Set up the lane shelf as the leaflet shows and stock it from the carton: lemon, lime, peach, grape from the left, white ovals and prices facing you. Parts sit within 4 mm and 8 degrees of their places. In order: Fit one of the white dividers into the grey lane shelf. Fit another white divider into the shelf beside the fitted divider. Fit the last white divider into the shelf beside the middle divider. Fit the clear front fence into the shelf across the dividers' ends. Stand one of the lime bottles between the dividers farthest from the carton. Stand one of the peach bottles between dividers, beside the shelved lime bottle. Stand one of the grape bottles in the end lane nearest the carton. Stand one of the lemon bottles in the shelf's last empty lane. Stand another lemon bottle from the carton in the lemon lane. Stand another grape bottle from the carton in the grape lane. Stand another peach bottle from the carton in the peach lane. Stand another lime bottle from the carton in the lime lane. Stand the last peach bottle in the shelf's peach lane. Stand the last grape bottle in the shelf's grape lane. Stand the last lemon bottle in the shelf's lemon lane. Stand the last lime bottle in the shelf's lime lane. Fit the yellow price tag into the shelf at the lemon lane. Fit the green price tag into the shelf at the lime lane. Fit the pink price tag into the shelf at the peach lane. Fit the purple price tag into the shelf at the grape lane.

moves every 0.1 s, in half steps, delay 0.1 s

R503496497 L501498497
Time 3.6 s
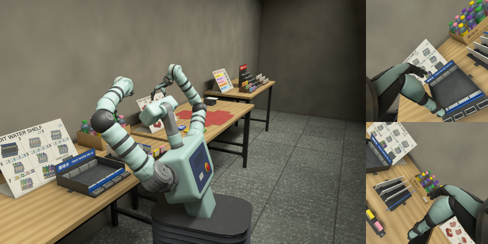C518 R465610692500600500406500533081t513490603i518589604m503590605e528626697 L410613599500600500594500467081t513510603i518411604m503410605e425591520

R505492496 L503494497
R505484496e505488498 L505484496e506486499
R506476495501500502500e512476497 L506474495501500502500e514472496
R508466494e517464494 L508466494e515462495
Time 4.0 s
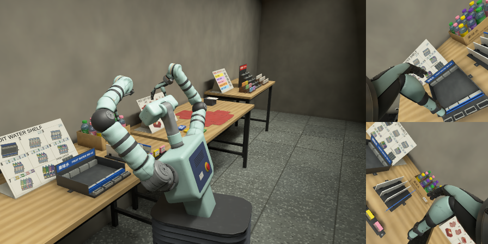C518 R465607692500600500406500533081t513490603i518589604m503590605e529623696 L410610599500600500594500467081t513510603i518411604m503410605e427588519

R508460494e521454493 L506460495e514458498
R506454495e522444490 L503454497e515452500
R503448497e523438487 L501450497e518450501
R501444497e522434486 L501446497e518452501
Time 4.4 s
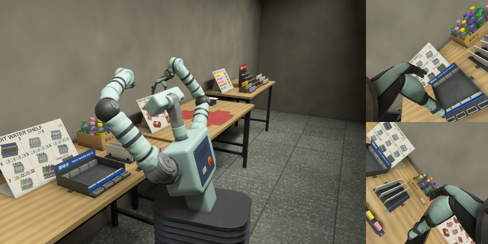C518 R467599692500600500406500533081t513490603i518589604m503590605e532614695 L412601599499600500594501467081t513510603i518411604m503410605e431580519

R503448497501500502500e522438486 L501450497e514454502
R503454497e521444488 L501454497501500502500e511458499
R501456497e519446489 L501458497e511458499
R501462497e518448492 L501462497e511460499
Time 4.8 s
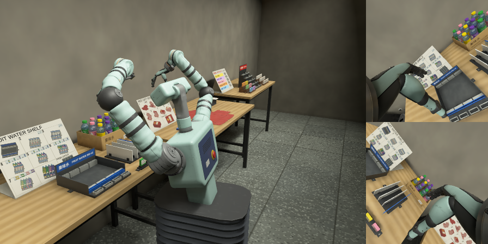C518 R467588692499600500406499533081t513490603i518589604m503590605e537600692 L412591599499600500594501467081t513510603i518411604m503410605e435569519

R501460497e517448490 L500460496e509460500
R501458497e517446488 L500460496e509462500
R500456496e516444486 L501458497e510462502
R502458495e515446489 L501460497e508462503
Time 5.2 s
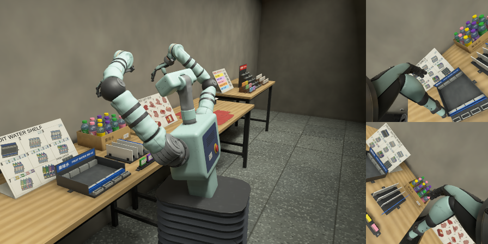C518 R466578692499600500406499533081t513490603i518589604m503590605e542585688 L412581599499600500594501467081t513510603i518411604m503410605e438557518

R501458497e517444488 L501456497e508460503
R501458497e516442486 L501458497e508460503
R501458497e513444485 L501458497e508462503
R501458497e511446486 L498460496e508464503
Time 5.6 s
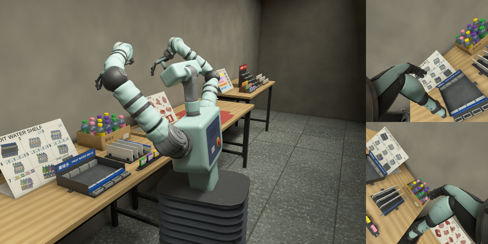C518 R466569692499600500406499533081t513490603i518589604m503590605e545572685 L411572599499600500594501467081t513510603i518411604m503410605e440548519

R501462497e510450489 L498462496502500499500e505464502
R501460497e510448489 L501462497e505464502
R501460497500500500500e510446489 L501462497e506464504
R501460497e508448488 L501462497500500500500e506464504
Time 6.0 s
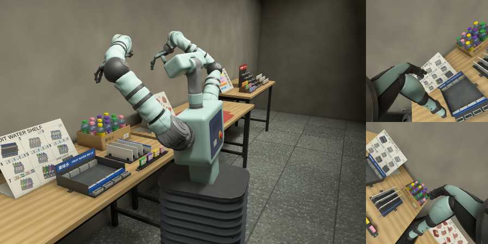C518 R466561692500600500406500533081t513490603i518589604m503590605e548560682 L411564599499600500594501467081t513510603i518411604m503410605e442540519

R500460496e506448489 L501462497e504464505
R500460496e508446488 L500458496e503464503
R501458497e508446488 L498458496e503462503
R501456497e505446487 L498458496e504462505
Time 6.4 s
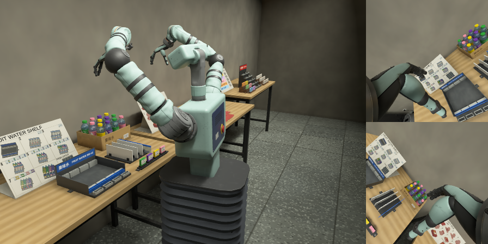C518 R466553692500600500406500533081t513490603i518589604m503590605e550548679 L411556599500600500594500467081t513510603i518411604m503410605e443532519

R498458496e504448489 L501460497e504464505
R498462496e504450489 L501464497500500500500e502464504
R501466497500500500500e506452493 L501468497e501464502
R501474497e507460497 L501474497e497468499
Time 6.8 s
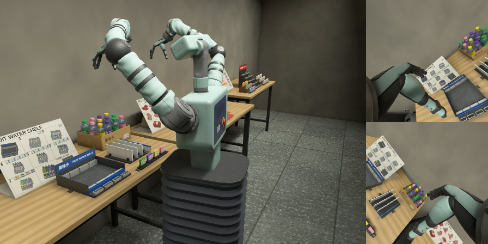C518 R465545692500600500406500533081t513490603i518589604m503590605e551537677 L410548599500600500594500467081t513510603i518411604m503410605e444523520

R501482497e505472496 L500482496e498480501
R501490497e500486496 Le498494501
L501496497
hold
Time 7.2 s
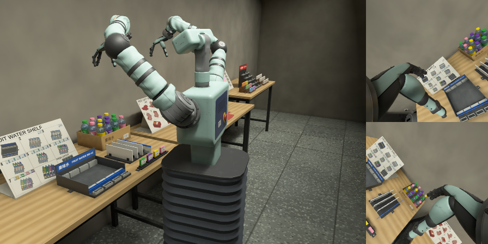C518 R465543692500600500406500533081t513490603i518589604m503590605e552533676 L410546599500600500594500467081t513510603i518411604m503410605e443521519

hold
hold
hold
L502496495 B500498496
B501494489
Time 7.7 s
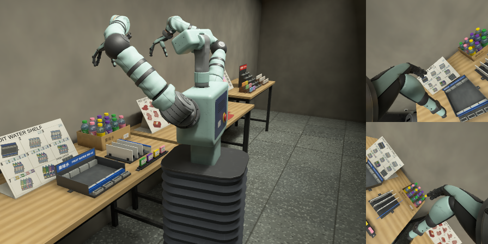C518 R465543693500600500406500533081t513490603i518589604m503590605e552533677 L410546600500600500594500467081t513510603i518411604m503410605e443521520

B501488480
B501483471
B502479462
B502474453
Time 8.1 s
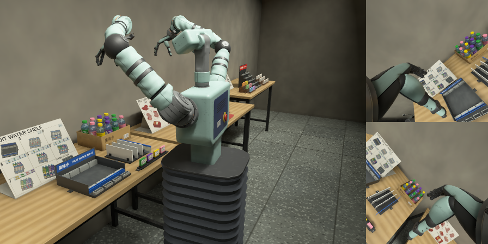C518 R476543701500600500408500540081t513490603i518589604m503590605e564533680 L414546612500600500592500460081t513510603i518411604m503410605e442521534

B502469446
B502466440
L506494499500500500500 B502463434
B502460429
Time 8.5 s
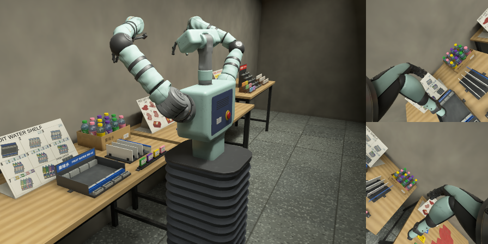C518 R505543721500600500417500555081t513490603i518589604m503590605e589533685 L429546644500600500583500445081t513510603i518411604m503410605e442521563

B502458425
B501456422
B501455422
B502455421
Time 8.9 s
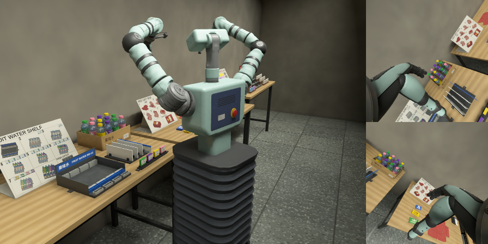C518 R548543739500600500432500573081t513490603i518589604m503590605e623533684 L456546682500600500568500427081t513510603i518411604m503410605e451521600

B502455421
B502456423
B502458426
B502461430
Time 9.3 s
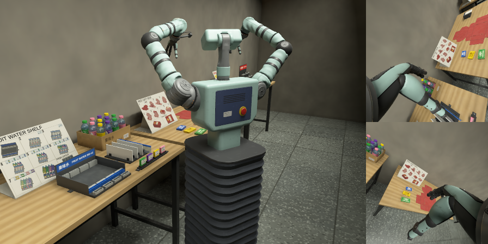C518 R597543746500600500451500587081t513490603i518589604m503590605e654533675 L494546713500600500549500413081t513510603i518411604m503410605e468521634

B501463434
B501466440
B502470448
B502474455
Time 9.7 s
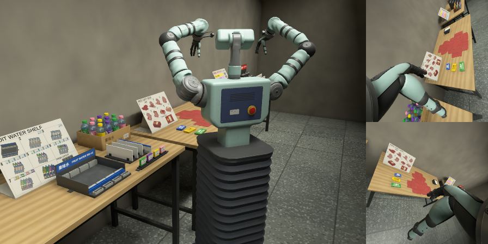C518 R636543742499600500469500595081t513490603i518589604m503590605e677533662 L529546730500600500531500405081t513510603i518411604m503410605e487521657

B501479463
B501484471
B501489480
B501495490
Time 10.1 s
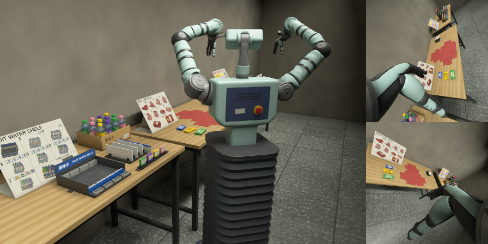C518 R657543738499600500479500598081t513490603i518589604m503590605e688533654 L549546737500600500521500402081t513510603i518411604m503410605e497521667

hold
hold
hold
hold
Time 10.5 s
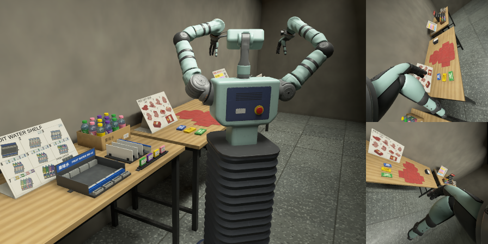C518 R658543737500600500480500598081t513490603i518589604m503590605e688533654 L550546737500600500519500402081t513510603i518411604m503410605e498521668

hold
hold
L499498498
L495502502502502504500
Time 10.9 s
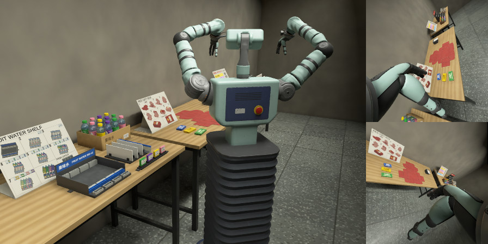C518 R659543737500600500480500598081t513490603i518589604m503590605e688533654 L551546737500600500519500402081t513510603i518411604m503410605e498521668

L494508507503506507500
L498512514507510510500e502518519
L503516521508512514500e502526528
L507522525510514517500e503530531
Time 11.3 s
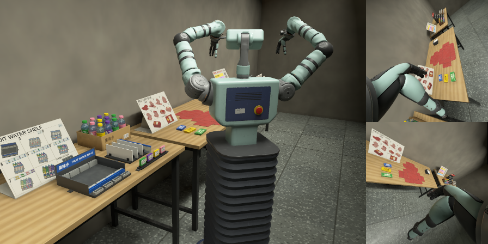C518 R658543737500600500480500598081t513490603i518589604m503590605e688533654 L550548740493600504514505401081t513510603i518411604m503410605e499525672

L510524531514516520500e504534533
L510526535516518521500e503542536
L510526537519520522500e502550539
L511526539522522523500e501560541
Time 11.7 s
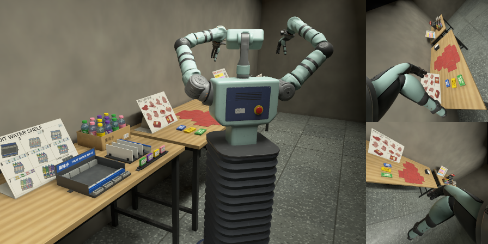C518 R659543737500600500480500598081t513490603i518589604m503590605e688533654 L552554749479597516499516401081t513510603i518411604m503410605e500533680

L512524541524522524500e501568541
L512522541528522522500e504574542
L512518541530520522500e503584540
L507512539534514522500e506590537
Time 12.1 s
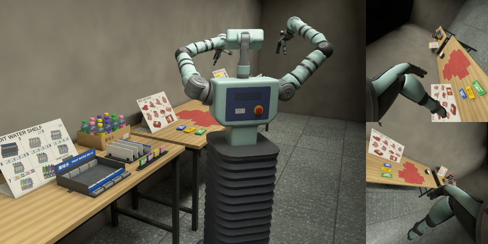C518 R658543737500600500480500598081t513490603i518589604m503590605e688533654 L555560759467587537479532408081t513510603i518411604m503410605e500550689

L496506535537510518500e503598531
Re498502501 L484502532538504516500e504610527
L462498528538494516500e507616519
L437494522539482513500e509620509
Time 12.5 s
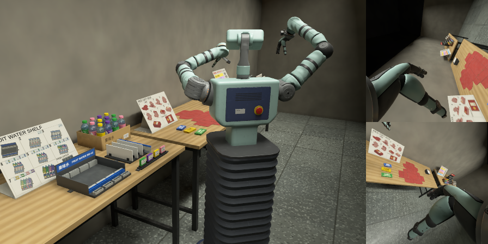C518 R658543737500600500480500598081t513490603i518589604m503590605e688533654 L553560768459569560469551420081t513510603i518411604m503410605e501573694

L407490514537468509500e511620499
L372488504535454508500e512610492
L337490489531438506500e511600486
L303494469525422502500e514586483
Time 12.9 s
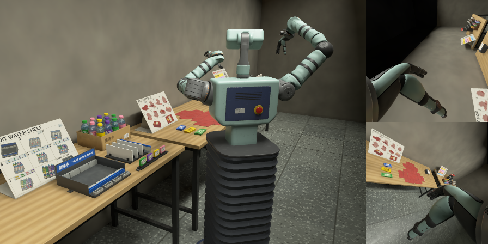C518 R658543737500600500480500598081t513490603i518589604m503590605e688533654 L529558771438550561486569429081t513510603i518411604m503410605e503597693

L278506443517408499500e516572482
L269524412507396497500e516558482
L275542383499388494500e514546483
L288558359491386491500e509538485
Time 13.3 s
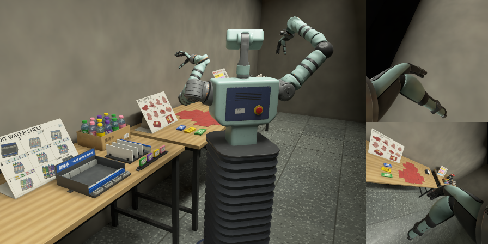C518 R658543737500600500480500598081t513490603i518589604m503590605e688533654 L480561755413548510535574443081t513510603i518411604m503410605e506611689

L311564347492394488500e502526490
L329556352501410484500e493510494
L342544366518430481500e483488501
L351538377534446482500e474476505
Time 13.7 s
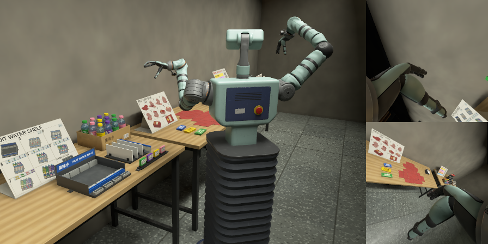C518 R658543737500600500480500598081t513490603i518589604m503590605e688533654 L440575721435558451573567483081t513510603i518411604m503410605e504613687

L363540382543456484500e468468508
L375552386549460486500e468466508
L393562391547462487500e470464507
L415574396543464489500e474468505
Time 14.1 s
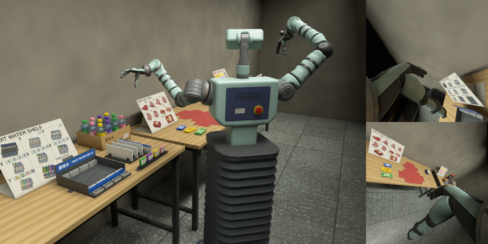C518 R658543737500600500480500598081t513490603i518589604m503590605e688533654 L412587696460581456579555529081t513510603i518411604m503410605e497606689

L434584403541464488500e477470504
L449588413536466488500e477472502
L466592425533468489500e481474502
L480592437531470490500e486476502
